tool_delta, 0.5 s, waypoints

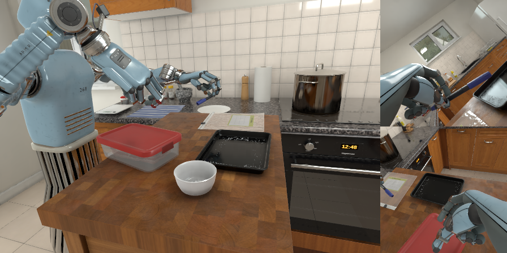R -146 117 627, -29 66 69, 86 50 -12, 45, tips 16 57 128, 26 118 127, 6 118 127, -9 63 72, -21 61 63. L 72 196 948, 43 87 -24, -70 49 51, 7, tips 18 -88 123, 27 -110 128, 7 -113 128, -9 -63 73, -20 -60 67. Camera 339, -2 33 94, 100 6 0

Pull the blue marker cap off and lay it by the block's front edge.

R598547554504497538497t500503500i500500500m500500500r499500499l500500500 L578504454521503518493t501497499i500502499m500501500r500500499l501500500
